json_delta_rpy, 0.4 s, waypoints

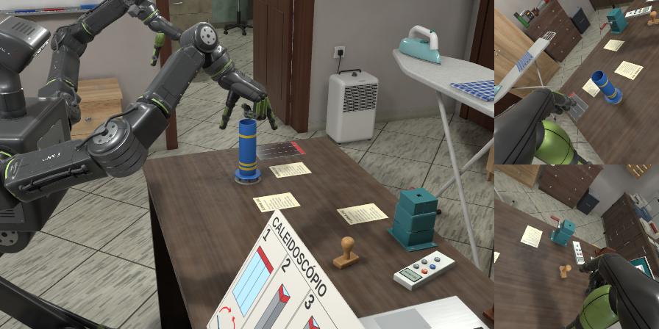R 579 -35 342, 0 0 -100, 100 0 0, 72, tips 15 -12 123, 15 106 124, 6 43 74, -10 40 66, -22 39 60. L 337 423 362, 0 0 -100, -100 0 0, 96, tips 15 12 123, 21 -106 124, 4 -106 125, -13 -107 122, -28 -104 102. Base. Camera 604 -1172 796, -2 90 -44, 100 2 0

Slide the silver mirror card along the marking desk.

{"right": {"position": {"x": -1.6, "y": 1.8, "z": 0.8}, "rotation": {"roll": -0.1, "pitch": -0.1, "yaw": 0.0}, "thumb": {"thumb_x": -0.2, "thumb_y": 0.3, "thumb_z": 0.1}, "index": {"index_x": 0.1, "index_y": 0.1, "index_z": 0.3}, "middle": {"middle_x": -0.1, "middle_y": -0.3, "middle_z": 0.3}, "ring": {"ring_x": 0.0, "ring_y": 0.1, "ring_z": -0.5}, "little": {"little_x": 0.2, "little_y": -0.1, "little_z": 0.0}}, "left": {"position": {"x": -0.9, "y": 1.8, "z": 0.4}, "rotation": {"roll": -0.1, "pitch": -0.1, "yaw": 0.0}}, "base": {"forward": -23.9, "left": 60.8, "turn_left": -3.4}}
